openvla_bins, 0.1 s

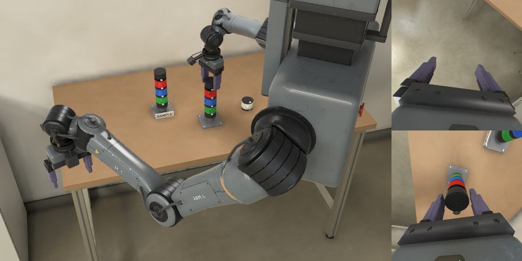R 60 -190 2003, 1 75 66, -63 -51 58, 60. L -352 125 1428, -4 70 71, 83 -37 41, 94. Base. Camera 2198, -1 -75 -66

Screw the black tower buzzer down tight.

128 128 128 128 100 103 162 128 128 128 128 128 128 255 128 128 128
